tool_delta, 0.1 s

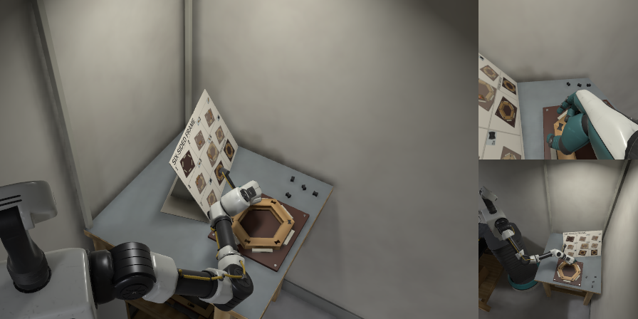R 102 1299 1153, -26 82 50, 83 -7 55, 28, tips 15 18 124, 14 78 125, 6 43 74, -10 40 66, -22 39 60. Base. Camera 1390, 5 70 71, 100 -7 0

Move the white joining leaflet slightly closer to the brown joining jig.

R531502480497493482500t500500500i500499500m500500500r500500500l500500500 B500500500
